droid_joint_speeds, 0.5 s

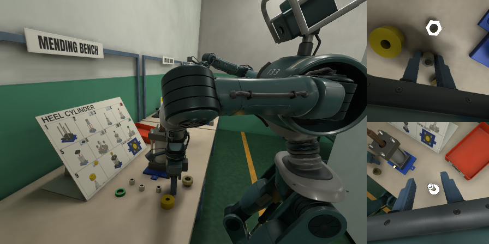R joints 103 75 -85 119 -79 63 1, 459 -233 316, 45 45 -77, 71 -70 0, 46. L joints 93 36 -125 109 -99 59 89, 396 161 15, 0 0 -100, 25 -97 -1, 27. Torso joints 407. Base. Camera 255 674 430, 22 -93 -30, -97 -24 5

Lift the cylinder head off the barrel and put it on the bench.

[0.00, 0.00, 0.00, 0.00, 0.00, 0.00, 0.00, 0.58, 0.20, 0.08, 0.08, 0.17, 0.09, 0.16, 0.01, 0.75, 0.000, 0.000, 0.000, 0.000]
